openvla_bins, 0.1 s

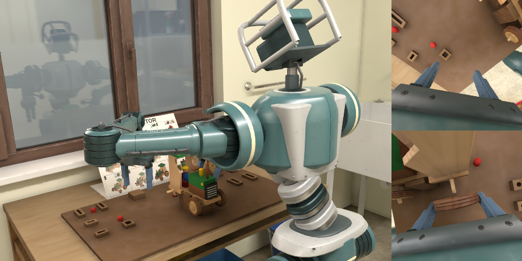R 36 190 1516, -30 95 -1, -59 -18 79, 88. L -187 173 1271, 4 97 25, 91 6 -41, 76. Base. Camera 640, -4 -97 -25

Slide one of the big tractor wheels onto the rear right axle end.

127 128 127 128 128 128 182 128 128 128 128 128 128 177 128 128 128
